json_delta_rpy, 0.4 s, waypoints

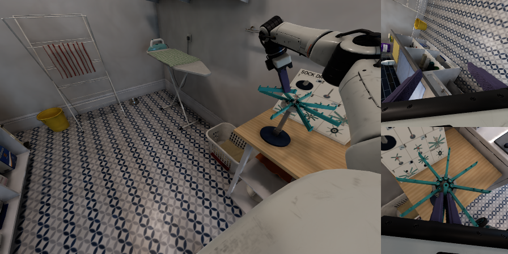R 407 -707 200, -37 -42 -83, -75 66 0, 8. L 382 539 209, 68 20 -71, -51 -56 -65, 128. Base. Camera 142 -44 483, 64 -39 -67, -52 -85 0

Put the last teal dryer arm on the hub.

{"right": {"position": {"x": -0.3, "y": 0.0, "z": -5.7}, "grip": 0.00}, "left": {"position": {"x": -0.3, "y": -0.4, "z": 0.7}}}
